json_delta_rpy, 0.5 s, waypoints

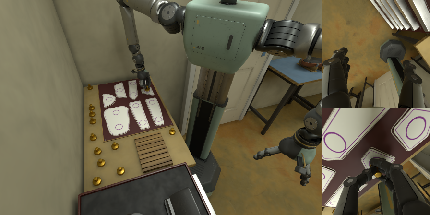R -16 -477 903, -9 15 -98, -99 -7 8, 2, tips 0 -8 143, 23 -5 142, 0 12 146, -23 6 146. L 380 381 1116, -1 0 -100, 0 -100 0, 126, tips 0 76 145, 23 -74 147, 0 -74 147, -23 -74 147. Base. Camera 866 166 1676, -64 -37 -67, -51 86 2

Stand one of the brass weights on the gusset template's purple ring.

{"right": {"position": {"x": 0.2, "y": -2.1, "z": -6.0}, "grip": 0.03, "thumb": {"thumb_x": 0.0, "thumb_y": -1.0, "thumb_z": 0.0}, "index": {"index_x": 0.0, "index_y": 0.5, "index_z": 0.1}, "middle": {"middle_x": 0.0, "middle_y": 1.1, "middle_z": 0.1}, "ring": {"ring_x": 0.0, "ring_y": 1.1, "ring_z": 0.1}}, "left": {"position": {"x": -0.3, "y": 0.3, "z": 0.0}, "rotation": {"roll": -0.1, "pitch": 0.0, "yaw": 0.0}}, "base": {"forward": 0.0, "left": 0.1, "turn_left": 0.0}}
